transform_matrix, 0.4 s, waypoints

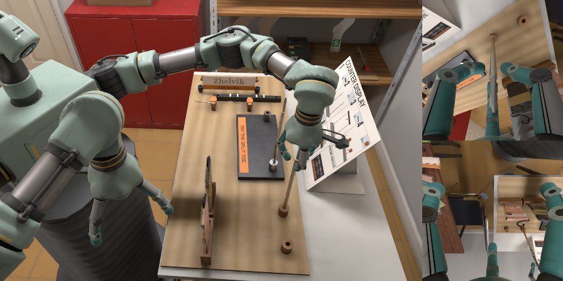R 378 -57 1171, 0 0 -100, 0 100 0, 142, tips 0 -82 147, 71 41 147, -71 41 147. L 588 321 1072, 0 0 -100, 50 -87 0, 28, tips 0 22 146, 19 -11 146, -19 -11 146. Base. Camera 717 -245 1730, -39 56 -73, 83 56 -2
right matrix: -1.000 0.000 -0.002 0.378 0.000 1.000 -0.002 -0.057 0.002 -0.002 -1.000 1.171; gripper: 0.142; thumb: 0.000 -0.082 0.147; index: 0.071 0.041 0.147; middle: -0.071 0.041 0.147
left matrix: 0.866 0.500 -0.001 0.588 0.500 -0.866 0.001 0.321 0.000 -0.002 -1.000 1.072; gripper: 0.028; thumb: 0.000 0.022 0.146; index: 0.019 -0.011 0.146; middle: -0.019 -0.011 0.146
base: 0.000 0.000 0.000

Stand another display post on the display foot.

right matrix: -1.000 0.000 -0.003 0.378 0.000 1.000 -0.002 -0.057 0.003 -0.002 -1.000 1.171
left matrix: 0.866 0.500 -0.001 0.588 0.500 -0.866 0.002 0.321 0.000 -0.002 -1.000 1.072; gripper: 0.016; thumb: 0.000 0.016 0.146; index: 0.013 -0.008 0.147; middle: -0.013 -0.008 0.147
